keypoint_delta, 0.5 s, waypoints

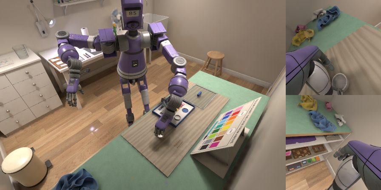R -441 667 752, 0 100 0, -15 0 -99, 96, tips 15 -12 123, 21 106 124, 4 106 125, -13 107 122. L 85 803 578, 0 100 0, 67 0 74, 32, tips 15 -15 124, 15 -79 125, 6 -44 74, -10 -41 66. Base. Camera 854, -2 65 76, 100 3 0

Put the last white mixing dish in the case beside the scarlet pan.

R500500500t500500500i500500500r500500500 L500524499500500497506501504t500499500i500500500m500500500r500500499 B500500500
